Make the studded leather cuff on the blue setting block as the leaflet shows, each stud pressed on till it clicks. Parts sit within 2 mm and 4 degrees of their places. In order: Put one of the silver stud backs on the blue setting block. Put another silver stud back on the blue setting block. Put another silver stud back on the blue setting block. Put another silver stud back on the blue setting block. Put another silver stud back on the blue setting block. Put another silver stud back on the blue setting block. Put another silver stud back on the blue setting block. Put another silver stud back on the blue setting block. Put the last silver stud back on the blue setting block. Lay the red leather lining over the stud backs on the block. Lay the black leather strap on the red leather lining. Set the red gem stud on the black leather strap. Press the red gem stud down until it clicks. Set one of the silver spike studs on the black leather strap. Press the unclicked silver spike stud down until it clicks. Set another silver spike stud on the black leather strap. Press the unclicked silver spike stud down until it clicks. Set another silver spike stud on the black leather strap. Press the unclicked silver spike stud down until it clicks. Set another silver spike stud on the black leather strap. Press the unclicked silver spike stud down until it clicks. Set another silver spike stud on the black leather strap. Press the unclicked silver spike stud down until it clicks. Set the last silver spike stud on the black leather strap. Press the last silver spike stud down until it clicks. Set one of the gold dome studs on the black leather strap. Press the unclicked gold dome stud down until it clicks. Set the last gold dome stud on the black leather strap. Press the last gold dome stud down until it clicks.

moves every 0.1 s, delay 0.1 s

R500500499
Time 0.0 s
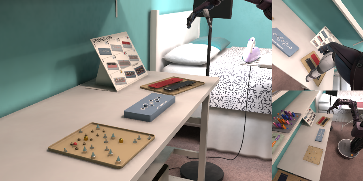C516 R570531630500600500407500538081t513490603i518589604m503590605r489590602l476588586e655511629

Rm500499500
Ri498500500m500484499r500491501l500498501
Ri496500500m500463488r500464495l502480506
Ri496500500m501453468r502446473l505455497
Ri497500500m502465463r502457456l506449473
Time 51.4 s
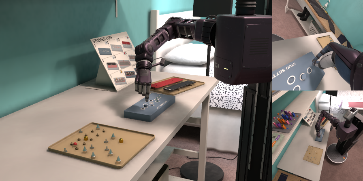C516 R510596570499600499496499400000t513532604i514546606m505537559r492534553l482533548e545533641

R510501555
R509505552
R508509547
R505512532
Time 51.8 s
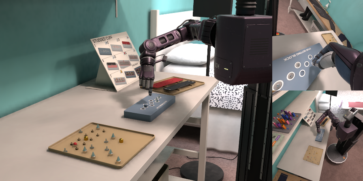C516 R514598594499600499496499400000t513532604i514546606m505537559r492534553l482533548e569537646

R503512516
R501509505
hold
hold
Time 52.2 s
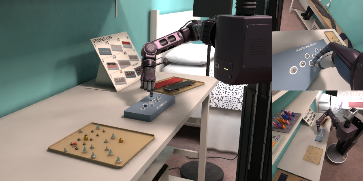C516 R515602599500600499496499400000t513532604i514546606m505537559r492534553l482533548e571537647

hold
hold
hold
R499500499
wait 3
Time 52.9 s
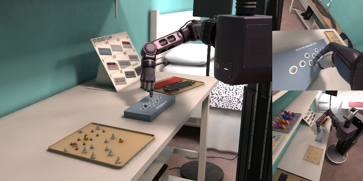C516 R515602599500600500496500400000t513532604i514546606m505537559r492534553l482533548e570537647

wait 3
R499502498
R499505498
R499507499
R500508499
R500507499
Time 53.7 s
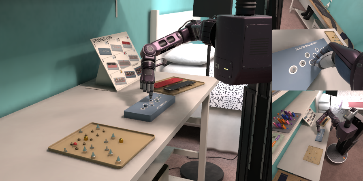C516 R514604598500600500496500400000t513532604i514546606m505537559r492534553l482533548e569537646

R500505499
R500503499
hold
hold
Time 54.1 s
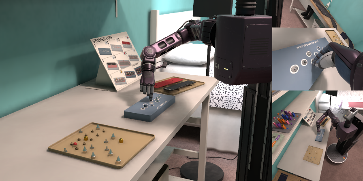C516 R514606598500600500496500400000t513532604i514546606m505537559r492534553l482533548e568537646

hold
Rt501502500i500499500
Rt501500500i500499500
Rt500498500i500502500
